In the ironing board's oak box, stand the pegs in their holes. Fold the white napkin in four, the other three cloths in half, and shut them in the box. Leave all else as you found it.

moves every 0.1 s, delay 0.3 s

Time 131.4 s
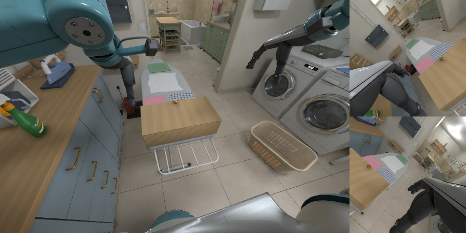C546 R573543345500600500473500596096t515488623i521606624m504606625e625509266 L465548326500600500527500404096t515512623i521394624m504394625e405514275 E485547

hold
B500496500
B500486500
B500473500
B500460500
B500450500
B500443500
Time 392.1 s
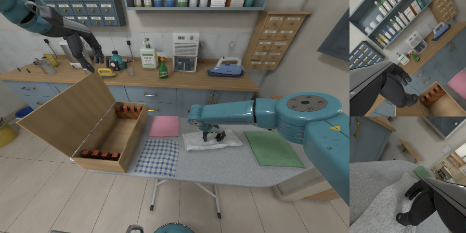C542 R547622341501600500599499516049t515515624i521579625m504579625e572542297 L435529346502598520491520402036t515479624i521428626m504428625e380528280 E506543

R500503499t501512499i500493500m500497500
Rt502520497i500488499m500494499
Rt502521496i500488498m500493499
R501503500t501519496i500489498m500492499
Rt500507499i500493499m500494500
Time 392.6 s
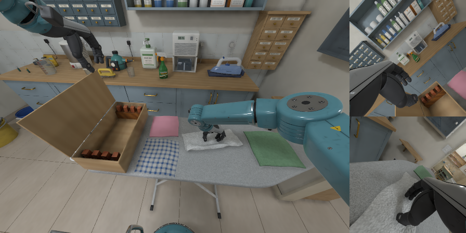C542 R547622341501600500599499516046t515516624i521576625m504579625e572542297 L435529346502598520491520402036t515479624i521428626m504428625e380528280 E506543

Rt500499501i500498500
Rt499495503m500497501
Rt499495502i500502501
Rt499492502i500504501m500500501
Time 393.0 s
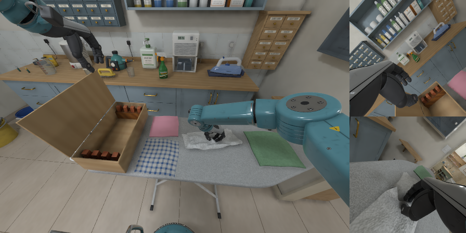C542 R547623341502600500599498515014t516538621i521563623m504570624e572542297 L435529346502598520491520402036t515479624i521428626m504428625e380528280 E506543

Rt499488502i500507502m500502501
Rt499488502i500507501m500503501
Rt500488502
Rt500489501i501504500m500503500
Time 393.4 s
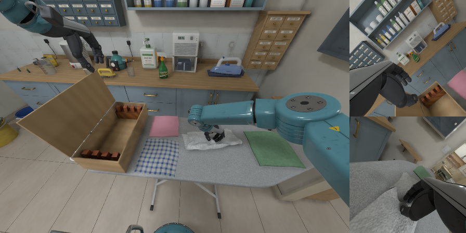C542 R547622341502600500599498515021t515532623i521567625m504569625e572542297 L435529346502598520491520402036t515479624i521428626m504428625e380528280 E506543

Rt500489501i501503500
Rt500489501i500501500
R499503499500500500500t500497501
Rt501511499i499493499m500496499
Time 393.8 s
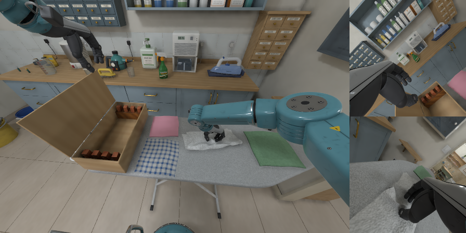C542 R547622341502600500599498515031t515526623i521572625m504572625e572542297 L435529346502598520491520402036t515479624i521428626m504428625e380528280 E506543

Rt502524494i499484497m500491498
R500504500t504535487i499477493m500487496
R501503500t503526490i500484495
Rt501508497i500493498m500495499
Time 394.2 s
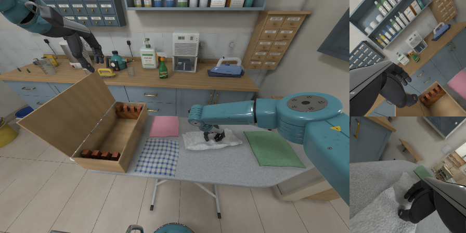C542 R547622341501600500599499515028t515527623i521569625m504571625e572542297 L435529346502598520491520402036t515479624i521428626m504428625e380528280 E506543

Rt500503500i500496500m500498501
Rt499498501i500499500m500500501
Rt499490504i500503502m500502502
Rt498484505i501506502m500503502
Rt499486504i501507502m500504502
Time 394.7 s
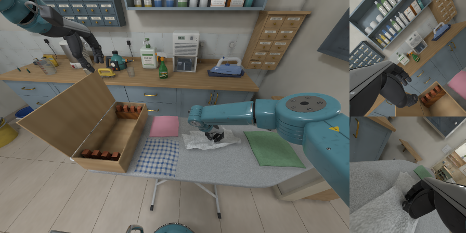C542 R547623341502600500599498515000t517545619i520559623m504562623e572543297 L435529346502598520491520402036t515479624i521428626m504428625e380528280 E506543

Rt499488503i501508502m500504502
Rt499489503i500506502
Rt500489502i500505501m500503501
Rt500489502i500504501
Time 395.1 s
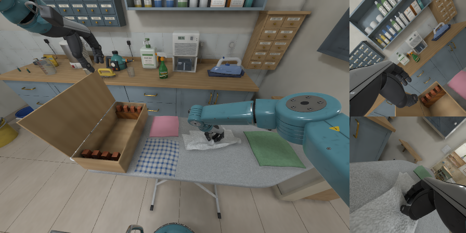C542 R547622341502600500599498515013t515535623i521563624m504564625e572542297 L435529346502598520491521402036t515479624i521428626m504428625e380528280 E506543

hold
Rt500490502
Rt500490502
Rt500490501m501500500
Rt500490501i500501500m500499500
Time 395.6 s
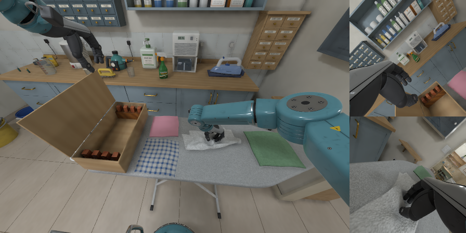C542 R547622341502600501599498515022t515530624i521567626m504567626e572542297 L435529346502598520491520402036t515479624i521428626m504428625e380528280 E506543

Rt500488501i500502500m500501500
Rt500489501m500501500
R498503499t500487501i500504500m500503500
Rt500487501i500505500m500503500
hold
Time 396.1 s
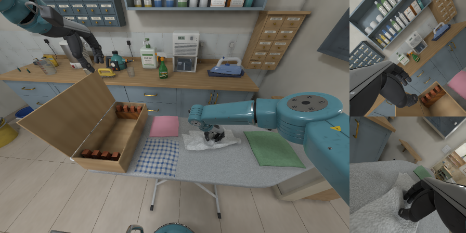C542 R547622341502600501599498515027t515526624i521568626m504567626e572542297 L435529346502598520491520402036t515479624i521428626m504428625e380528280 E506543

Ri500501500
Rt500489500i500501500m500504500
Rm500503500
R499503499i500502500m500504500
Rt501491500i500504500m500504500
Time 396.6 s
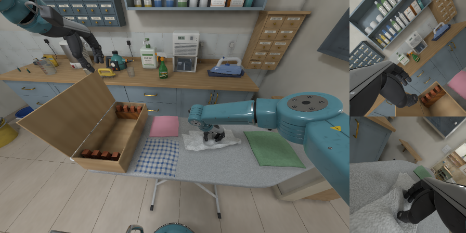C542 R547622341501600500599499515037t515519625i521572626m504570626e572542297 L435529346502598520491520402036t515479624i521428626m504428625e380528280 E506543

hold
Rt500494500i500504500m500503500
Rt500493500i500506500m500505500
Rt500494500i500505499m500506500
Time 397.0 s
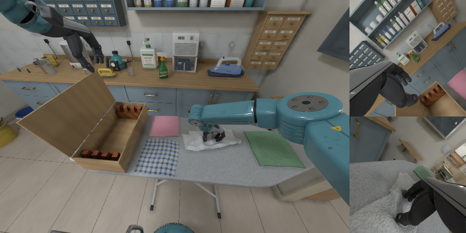C542 R547622341501600500599499515047t515513624i521575626m504575625e572542297 L435529346502598520491520402036t515479624i521428626m504428625e380528280 E506543

Rt500493500i500506499m500507500
Rm500506500
R499502500t500495500i500501501
Rt500499500m500501500
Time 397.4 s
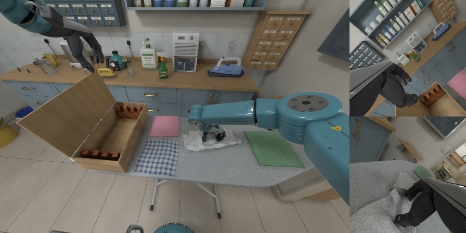C542 R547622341501600500599499515055t515511624i521580625m504580625e572542297 L435529346502598520491520402036t515479624i521428626m504428625e380528280 E506543

Rt500508500i500495500m500497500
Rt501516499i500490499m500493499
Rt502525497i500486498m500491499
Rt501520497m500492499
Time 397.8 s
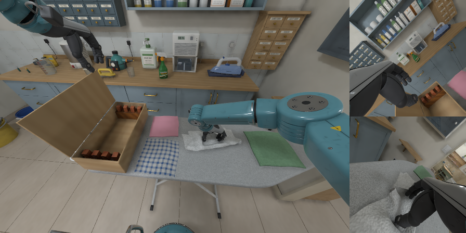C542 R547622341501600500599499515058t515510624i521582626m504584625e572542297 L435529346502598520491520402036t515479624i521428626m504428625e380528280 E506543

Rt500490501i500508501m500503501
Rt499479502m500506501
Rt499475502i500512501m500508501
Rt499481500m500503500
